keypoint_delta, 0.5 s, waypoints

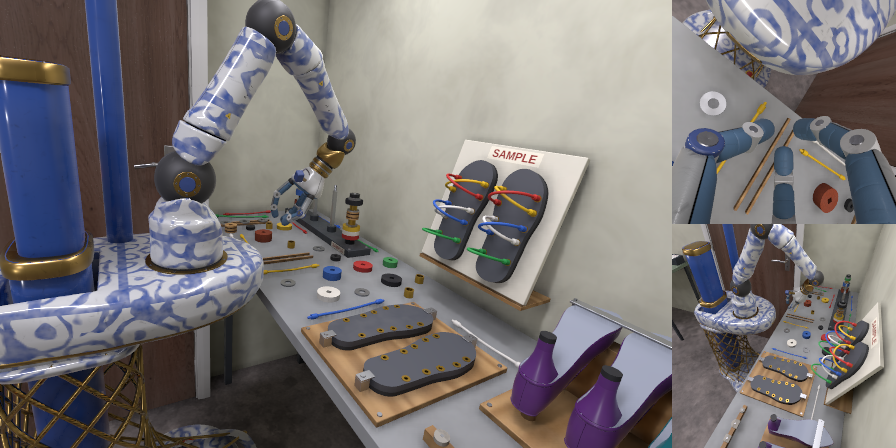R -115 284 944, -55 82 -16, -58 -24 78, 20, tips 0 -18 146, 16 9 146, -16 9 146. Base. Camera 451, 3 29 96, 100 -9 0

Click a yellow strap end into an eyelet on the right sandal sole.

R518618520453462485452447489t500500500i500500500m500500500 B500500500
